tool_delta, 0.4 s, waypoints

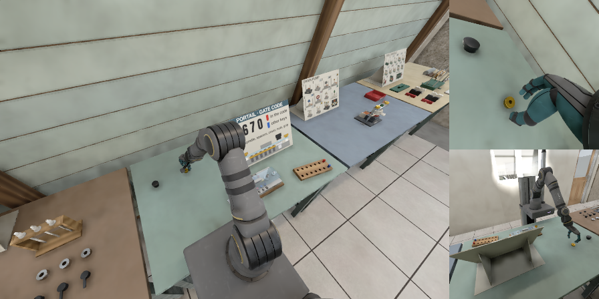R -208 701 517, 0 100 0, -70 0 71, 39, tips 13 14 104, 20 65 106, 5 65 105. Base. Camera 762, 0 74 68, 100 0 0

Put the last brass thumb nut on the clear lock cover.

R504512516500500500499t500500500i500500500m500500500 B500500500
